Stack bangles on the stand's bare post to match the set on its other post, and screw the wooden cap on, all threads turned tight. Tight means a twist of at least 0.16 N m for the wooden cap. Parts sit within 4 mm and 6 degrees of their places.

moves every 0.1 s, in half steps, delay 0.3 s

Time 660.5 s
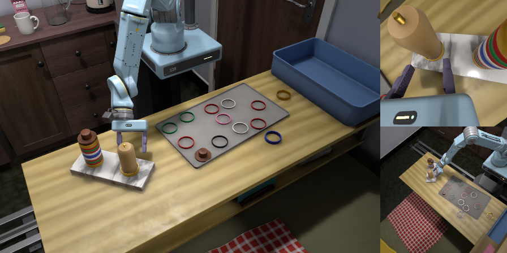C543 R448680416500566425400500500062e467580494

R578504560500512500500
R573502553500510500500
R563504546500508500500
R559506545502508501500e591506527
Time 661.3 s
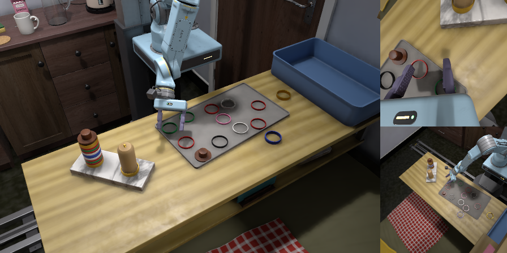C543 R476680441489566425401500514062e503573504

R533514513e577540528
R518524494e552546508
R505524484e529540495
R501516486e515526494
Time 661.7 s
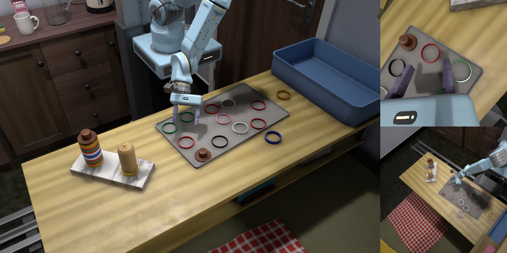C543 R488681448486566426402501519062e528579514

R499506492e511518496
R499504494e511514499
R500502497e507508501
hold
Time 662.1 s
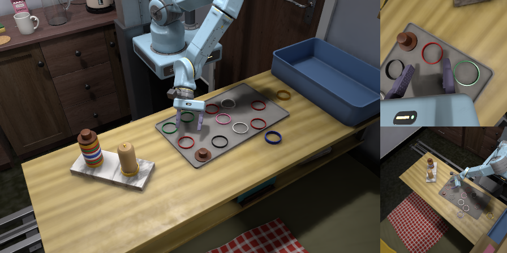C543 R489685446486565426402500519062e536587515

hold
R498500499
R497508490e508516496
R497516482e516534492
R497522475e517544488
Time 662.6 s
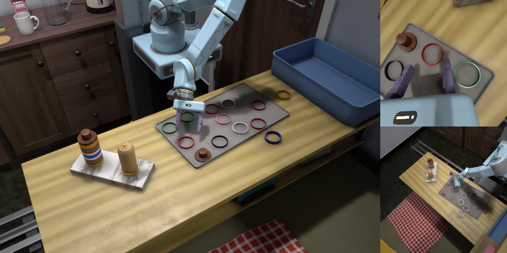C543 R489685445486565426402500519062e538589515

R495522471e514546486
R496522473e511542486
R495518481e509534489
R496510489e507522495
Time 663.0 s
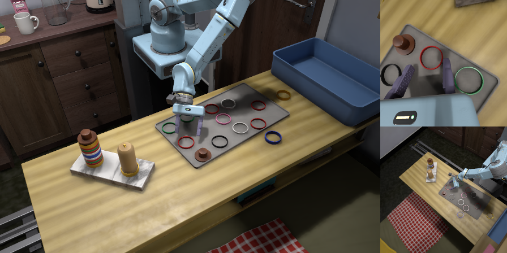C543 R488688442486565426402500519062e540595513

R499506494e507516501
R501502498e506508502
hold
hold
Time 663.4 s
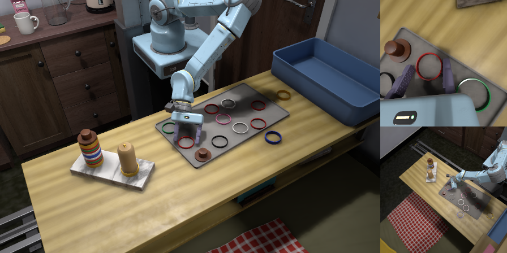C543 R487692437486565426402500519062e542603511

R501502498500500500490
hold
hold
hold
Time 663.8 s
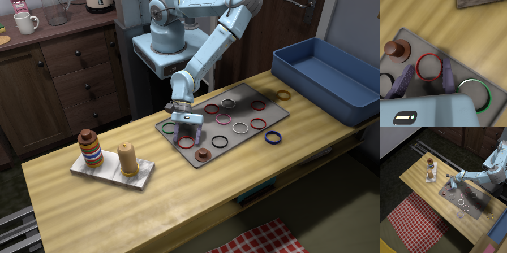C543 R487692437486565426402500519062e542604511

R501502498500500500496
hold
hold
hold
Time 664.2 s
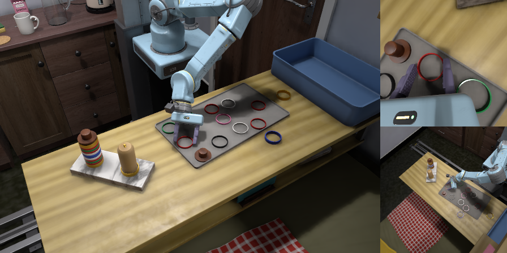C543 R487692437486565426402500519054e543604511

R498490496
R493478492500498500500
R480458484500496500500
R467444474500494500500
R450440460500494500500
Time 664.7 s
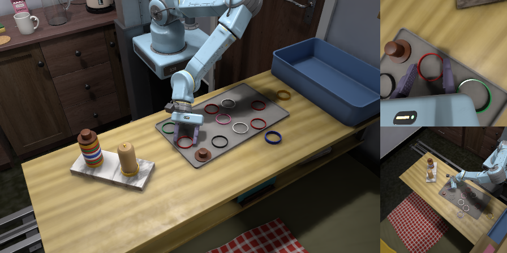C543 R487691437486565426402500519054e541602511

R437444450500492500500
R431446445501492498500
R431448445501492498500
R433448446500490500500
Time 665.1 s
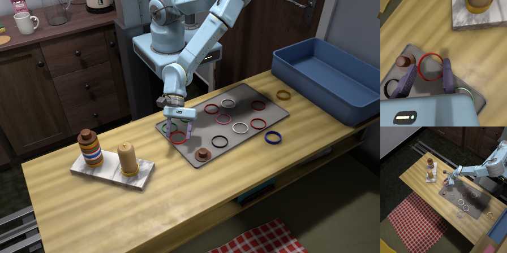C543 R481681431488565425401500516054e533593508

R433448446500490500500
R433448446498492499500
R433448446498492499500
R442456454500492500500
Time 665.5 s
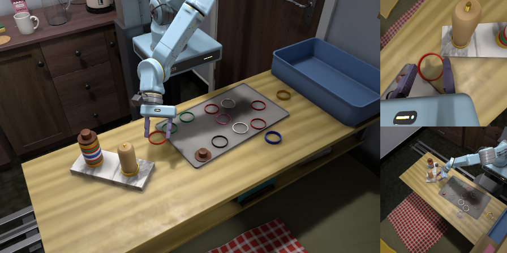C543 R466669419493566425400500509054e513583501

R453466463
R467486474500498500500
R481506485500498500500
R492516494
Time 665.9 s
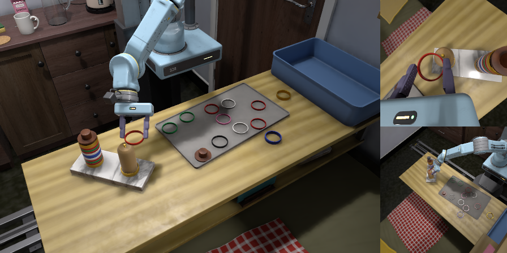C543 R451658407498566425400500502054e492578497

R498516496
R500510500
hold
hold
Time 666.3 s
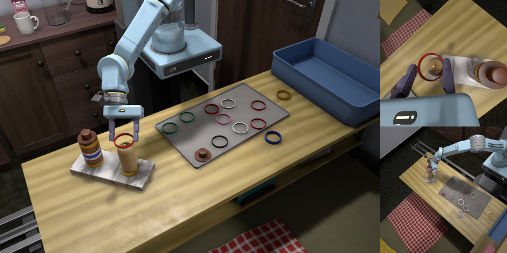C543 R447659404499566425400500501054e490580495

hold
R500508500e509510495
R500518500e509516492
R500524500
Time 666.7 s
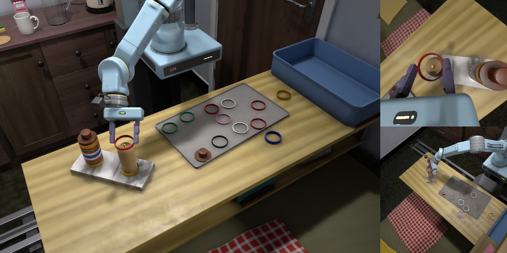C543 R447660404499566425400500502054e490581494

R500524500
R500528500
R500534500
R500544500
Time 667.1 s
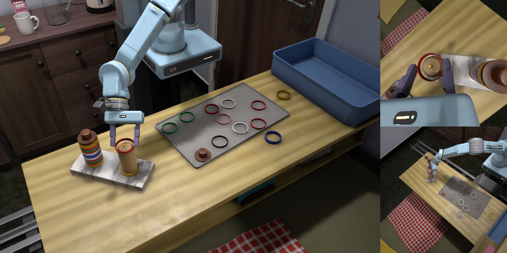C543 R447664404499566425400500502054e491584493

R500552500
R500556500
R500554500
R500546500
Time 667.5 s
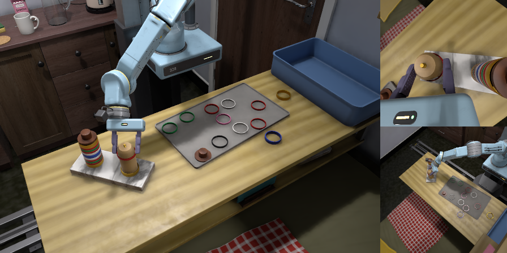C543 R447674404499566425400500502054e492591489

R500534500
R500520500
hold
R500502500
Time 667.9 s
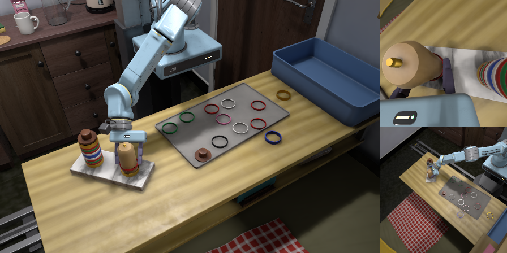C543 R447683404499566425400500502054e493597486

hold
hold
R500500500500500500510
R500500500500500500508
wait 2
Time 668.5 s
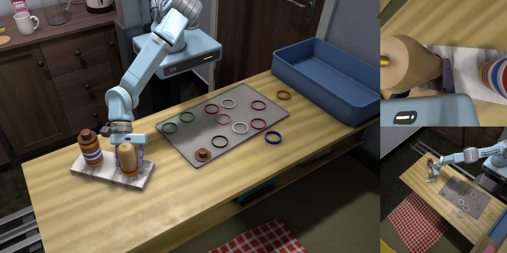C543 R447685404499566425400500501054e493599485

hold
hold
R497494508
R493488518500502500500
R495476535500504500500
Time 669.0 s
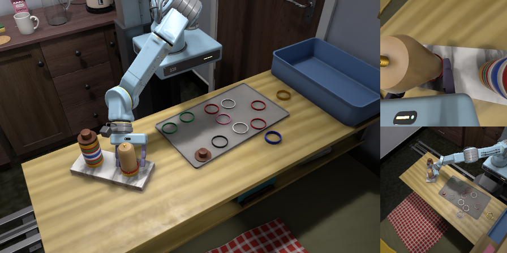C543 R447685404499566425400500501062e493599485

R503468551500506500500
R512466568500510500500
R520476580500514500500
R537494586500516500500
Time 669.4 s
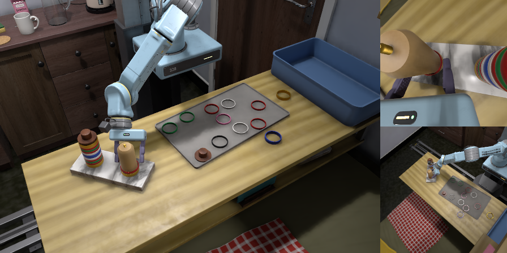C543 R446682408498566425400500503062e494596487

R546510583502516501500e582496535
R554518584502516501500
R552520582500518500500
R554520584500518500500
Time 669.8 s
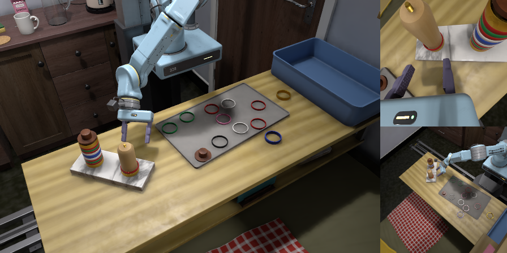C543 R450677424491565425401501512062e504587494

R555520585502516501500
R552520582502514501500e591528552
R550520581500514500500e605548561
R544516566500512500500e595552560
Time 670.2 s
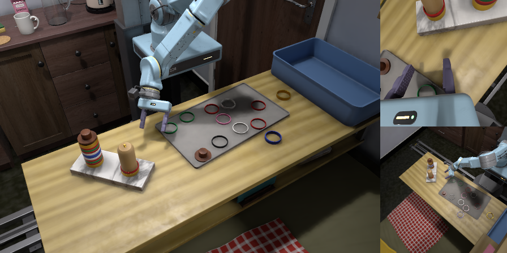C543 R462681443482566427403501525062e523589503

R533512549500508500500e574544551
R519508531500504500500e547532535
R510504516500502500500e527522521
R505502507e516516512
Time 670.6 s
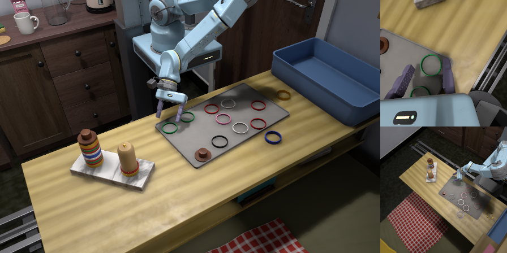C543 R473684460474566429406500534062e543597516

R503502502e512512507
Re508508503
R500500500
hold
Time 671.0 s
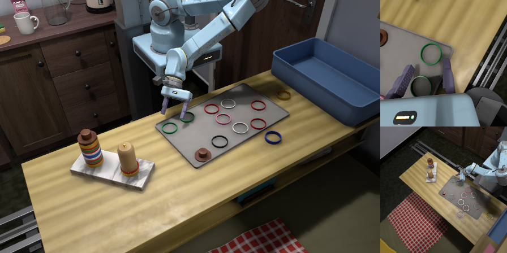C543 R475685464473566430407500536062e550602521

hold
R496506489e508520496
R493514479e506538489
R491520473e501538483
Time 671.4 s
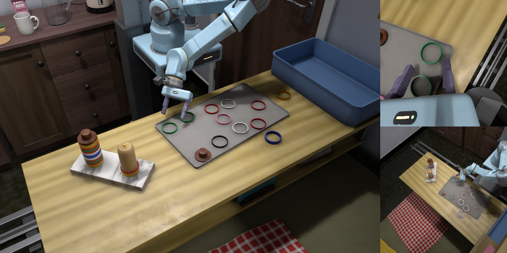C543 R476685465473566430407500536062e551603522

R490522471e495528478
R490522474e490522477
R493518479e494518482
R494510488e496512489
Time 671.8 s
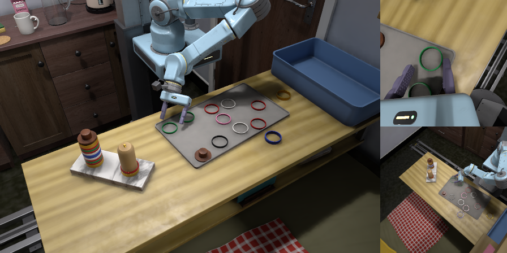C543 R474689459473566430407500536062e551611518

R498506493e501506496
Re503502500
hold
R500500500500500500490
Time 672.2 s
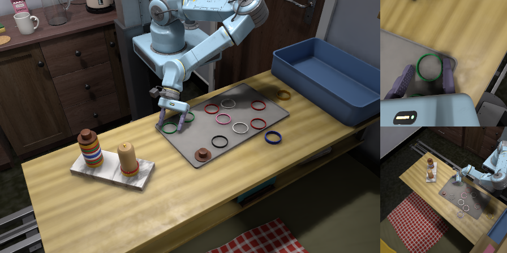C543 R473692456473566430407500536062e550613516

hold
hold
hold
R500500500500500500495
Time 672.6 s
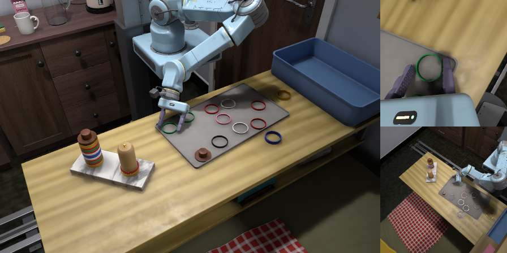C543 R473692456473566430407500536058e550614515

hold
hold
hold
R500488500
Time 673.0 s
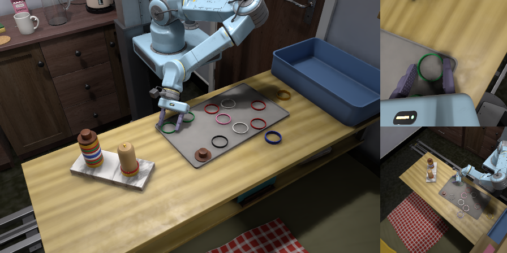C543 R473692456473566430407500536054e550614515

R500476500
R497460495500498500500
R492450484500496500500
R482450465500494500500
R471458446500492500500
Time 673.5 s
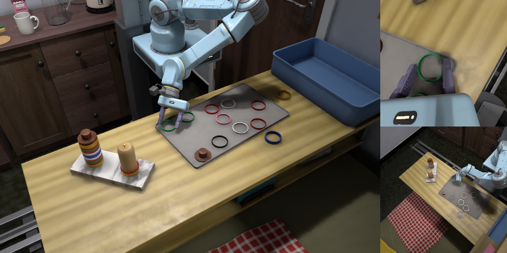C543 R473687456473566429407500536054e549608516

R464460430500488500500
R460456422500486500500
R458454418500486500500
R460456419500486500500
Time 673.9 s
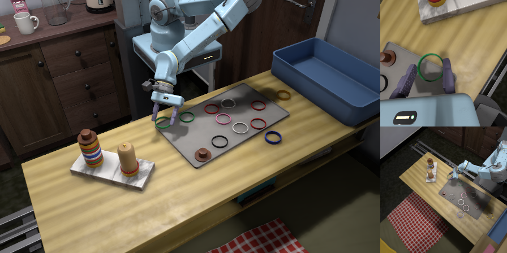C543 R468679447476566428405500531054e542600513

R460454419500486500500
R458452418498486499500e424474467
R458454418498486499500e425482469
R461456420500486500500e426486471
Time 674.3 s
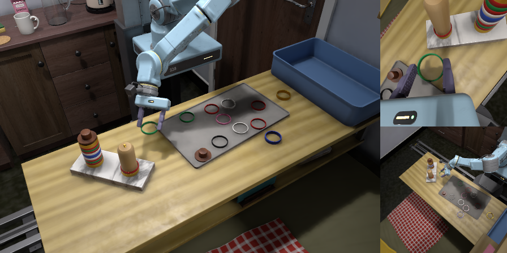C543 R459669429484566427402499521054e527591504

R464462430500488500500e435492476
R471470443500492500500e448500479
R482490462500496500500
R489508478498498499500
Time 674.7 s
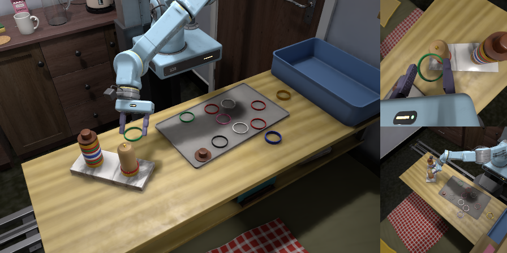C543 R451659412492566425401500511054e510586497

R496516489498498499500
R497514498
R500510500
hold
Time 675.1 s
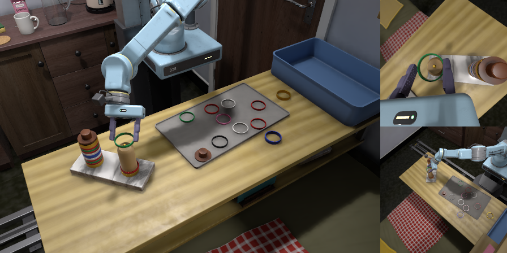C543 R447659404494566425400500508054e502588493

hold
hold
R500510500
R500520500
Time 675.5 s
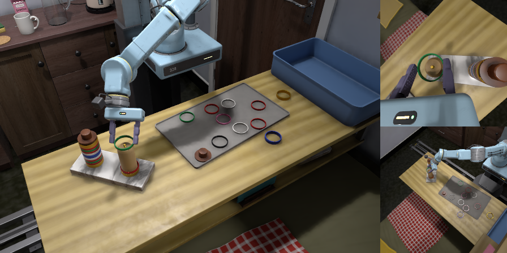C543 R447660404495566425400500507054e502589492

R500524500
R500528500
R500536500
R500546500
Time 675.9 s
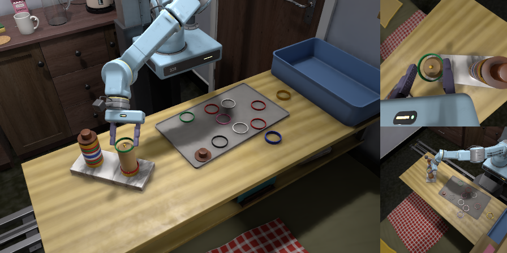C543 R447663404495566425400500507054e502591492

R500554500
R500558500
R500554500e507544485
R500546500e507540488
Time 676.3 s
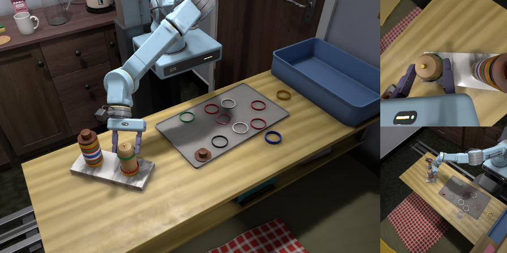C543 R447671404495566425400500507054e502596489

R500528500e503526492
R500512500
hold
R500500500
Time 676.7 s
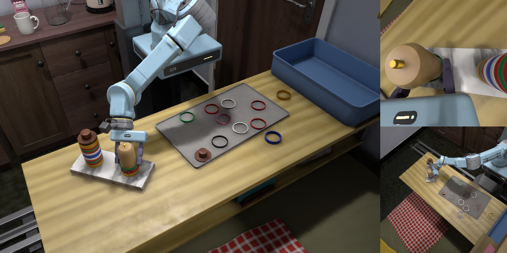C543 R447682404495566425400500507054e503605486

hold
hold
R500500500500500500510
R500500500500500500508
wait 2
